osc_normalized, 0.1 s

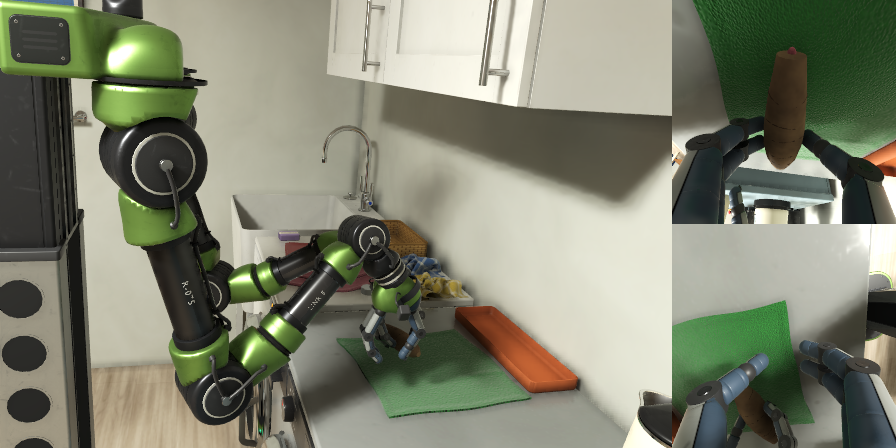R 495 -127 952, 0 0 -100, -100 10 0, 33, tips 0 -26 146, 12 25 146, -12 25 146. L 566 -6 913, 7 -44 -89, 99 15 0, 35, tips 0 26 145, 12 -26 146, -12 -27 146. Base. Camera 116 -1015 1466, 27 92 -27, 96 -26 7

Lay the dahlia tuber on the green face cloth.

[0.001, -0.002, -0.001, 0.000, 0.000, 0.000, 0.47, 0.000, 0.000, 0.000, 0.000, 0.000, 0.000, 0.000, 0.000, 0.000, 0.010, -0.028, -0.041, 0.000, -0.005, -0.043, 0.68, 0.000, 0.000, 0.000, 0.000, 0.000, 0.000, 0.000, 0.000, 0.000, 0.000, 0.000, 0.000]
